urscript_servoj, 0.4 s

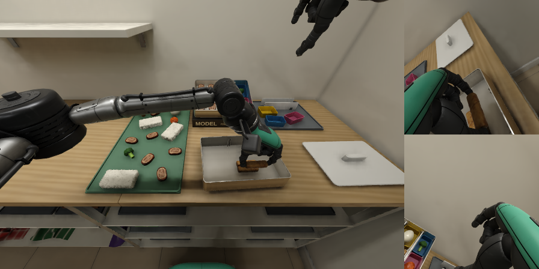R joints 95 63 -47 125 51 -83 52, 528 -218 364, 58 0 -81, 81 -1 58, 48, tips 15 4 125, 15 90 125, 6 43 74, -10 40 66, -22 39 59. L joints 97 16 -86 103 90 -57 0, 381 -156 85, -1 0 -100, -6 100 0, 39, tips 16 -9 124, 15 -83 125, 6 -44 71, -10 -40 63, -21 -40 57. Torso joints 224. Base. Head 0 34. Camera 154 -1 400, 74 -1 -67, -1 -100 0
servoj([1.6665, 1.0996, -0.8208, 2.1737, 0.8856, -1.4427, 0.9117]) # right
rq_move(128) # right
set_thumb([0.015, 0.004, 0.125]) # right
set_index([0.015, 0.090, 0.125]) # right
set_middle([0.006, 0.043, 0.074]) # right
set_ring([-0.010, 0.040, 0.066]) # right
set_little([-0.022, 0.039, 0.059]) # right
servoj([1.6973, 0.2855, -1.4948, 1.7963, 1.5705, -0.9936, -0.0003]) # left
rq_move(151) # left
set_thumb([0.016, -0.009, 0.124]) # left
set_index([0.015, -0.083, 0.125]) # left
set_middle([0.006, -0.044, 0.071]) # left
set_ring([-0.010, -0.040, 0.063]) # left
set_little([-0.021, -0.040, 0.057]) # left
set_torso([0.224])
set_base([0.000, 0.000, 0.0000])
set_head([-0.0061, 0.5908])

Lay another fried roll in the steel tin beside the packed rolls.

rq_move(127) # right
set_thumb([0.015, 0.003, 0.125]) # right
set_index([0.015, 0.089, 0.125]) # right
set_middle([0.006, 0.043, 0.073]) # right
servoj([1.6753, 0.3011, -1.5024, 1.8062, 1.5544, -0.9718, -0.0101]) # left
rq_move(160) # left
set_thumb([0.015, -0.011, 0.124]) # left
set_index([0.016, -0.081, 0.125]) # left
set_base([0.000, 0.000, 0.0001])
set_head([-0.0048, 0.5896])
